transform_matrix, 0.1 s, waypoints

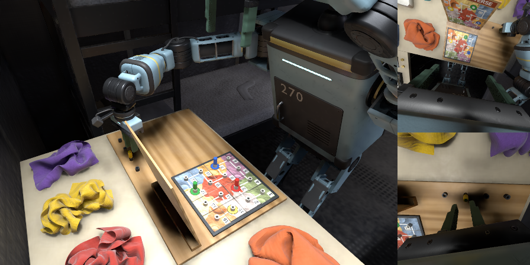R 619 -258 77, 0 1 -100, 24 -97 -1, 28. L 432 -19 478, 0 0 -100, 0 -100 0, 110. Base. Camera 786 416 637, -43 -67 -61, -84 54 1
right matrix: 0.970 0.245 -0.004 0.619 0.245 -0.970 0.007 -0.258 -0.003 -0.008 -1.000 0.077; gripper: 0.028
left matrix: 1.000 -0.001 -0.001 0.432 -0.001 -1.000 0.000 -0.019 -0.001 0.000 -1.000 0.478; gripper: 0.110
base: 0.000 0.000 0.000

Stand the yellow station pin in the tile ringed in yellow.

right matrix: 0.968 0.251 -0.001 0.628 0.251 -0.968 -0.002 -0.262 -0.002 0.002 -1.000 0.071
left matrix: 1.000 0.001 0.001 0.432 0.001 -1.000 0.000 -0.019 0.001 0.000 -1.000 0.479
